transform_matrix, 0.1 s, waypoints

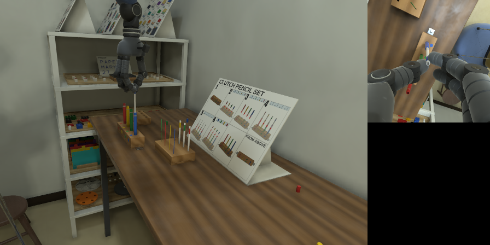R 614 -28 238, -1 -4 -100, -99 -17 2, 2, tips 0 -12 176, 15 8 177, -15 19 178. Base. Camera 178 -846 412, 62 72 -32, 77 -64 5
matrix: 0.168 -0.986 -0.011 0.614 -0.985 -0.168 -0.041 -0.028 0.039 0.018 -0.999 0.238; gripper: 0.002; thumb: 0.000 -0.012 0.176; index: 0.015 0.008 0.177; middle: -0.015 0.019 0.178
base: 0.000 0.000 0.000

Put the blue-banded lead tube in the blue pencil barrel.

matrix: 0.168 -0.986 -0.007 0.614 -0.986 -0.168 -0.020 -0.028 0.019 0.011 -1.000 0.208; gripper: 0.000; thumb: 0.000 -0.009 0.176; index: 0.015 0.004 0.176; middle: -0.015 0.018 0.178
